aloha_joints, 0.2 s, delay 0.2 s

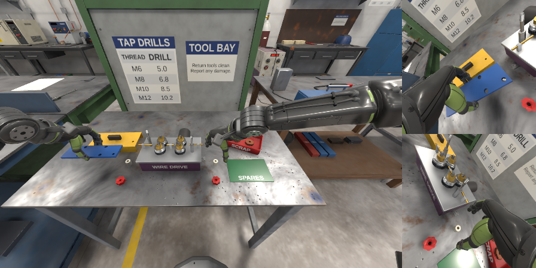R joints 122 33 -125 115 76 -38 55, 470 -60 925, 0 0 -100, 82 58 0, 85, tips 15 -3 125, 24 97 126, 6 98 125, -10 40 66, -21 39 60. L joints 92 86 -84 113 75 -64 31, 455 408 945, 1 -1 -100, -100 -2 -1, 52, tips 14 -13 124, 24 -80 125, 6 -80 126, -10 -43 56, -22 -41 51. Torso joints 340. Base. Head 0 40. Camera 107 2 1319, 77 0 -64, 0 -100 0
[1.605, 1.508, -1.463, 1.975, 1.310, -1.123, 0.542, 0.54, 0.014, -0.013, 0.124, 0.024, -0.080, 0.125, 0.006, -0.080, 0.126, -0.010, -0.043, 0.056, -0.022, -0.041, 0.051, 2.132, 0.583, -2.180, 2.005, 1.334, -0.671, 0.960, 0.89, 0.015, -0.003, 0.125, 0.024, 0.097, 0.126, 0.006, 0.098, 0.125, -0.010, 0.040, 0.066, -0.021, 0.039, 0.060, 0.340, 0.000, 0.000, 0.000, 0.000, 0.698]

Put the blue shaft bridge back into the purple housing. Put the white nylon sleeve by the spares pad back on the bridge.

[1.831, 1.307, -1.491, 2.015, 1.339, -1.349, 0.736, 0.39, 0.016, -0.044, 0.117, 0.022, -0.065, 0.123, 0.006, -0.065, 0.122, -0.010, -0.043, 0.055, -0.022, -0.041, 0.051, 2.135, 0.583, -2.179, 2.006, 1.337, -0.672, 0.959, 0.77, 0.015, 0.003, 0.125, 0.024, 0.091, 0.126, 0.006, 0.090, 0.125, -0.010, 0.040, 0.065, -0.021, 0.039, 0.060, 0.339, 0.000, 0.000, 0.000, 0.001, 0.698]
